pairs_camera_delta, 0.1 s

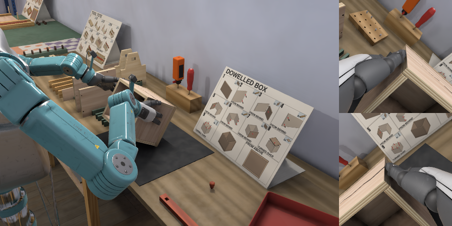R -105 -13 1215, -29 -10 95, 82 48 31, 24, tips 67 88 87, 30 123 114, 4 131 121. L -188 -69 1315, 75 59 -30, -29 -12 -95, 25, tips 68 -87 87, 30 -123 114, 5 -131 120. Base. Camera 739, 1 -88 -48

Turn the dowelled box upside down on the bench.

R: position x=-25 y=+3 z=+5 rotation rx=+8.1 ry=-0.5 rz=-8.2 grip=-15 thumb thumb_x=+4 thumb_y=-4 thumb_z=+2 index index_x=+1 index_y=-20 index_z=+7 middle middle_x=+3 middle_y=-21 middle_z=+9 | L: position x=-4 y=+17 z=-18 rotation rx=+3.9 ry=+8.1 rz=-6.4 grip=-15 thumb thumb_x=+2 thumb_y=+3 thumb_z=+2 index index_x=+1 index_y=+19 index_z=+8 middle middle_x=+2 middle_y=+20 middle_z=+8
